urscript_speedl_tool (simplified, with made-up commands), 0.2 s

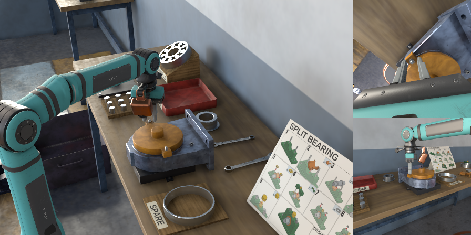R -141 918 1584, 0 100 0, 98 0 -19, 27. Camera 1054, -2 50 86, 100 5 0

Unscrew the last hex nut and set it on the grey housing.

speedl(in_tool([0.000, 0.000, 0.000, 0.00, 0.00, 0.00]), a=5)
rq_move(192)
